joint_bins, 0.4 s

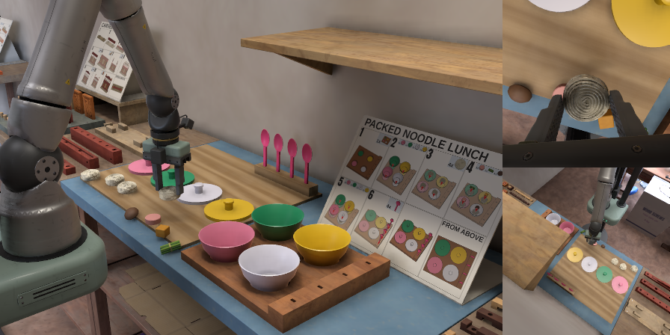R joints -14 23 7 130 -6 27 1, 396 130 101, 0 0 -100, 42 -91 0, 52. Torso joints 499. Base. Camera -239 -1023 650, 57 74 -36, 79 -62 -2

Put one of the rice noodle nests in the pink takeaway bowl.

170 115 118 140 141 128 104 110 128 128 128 128
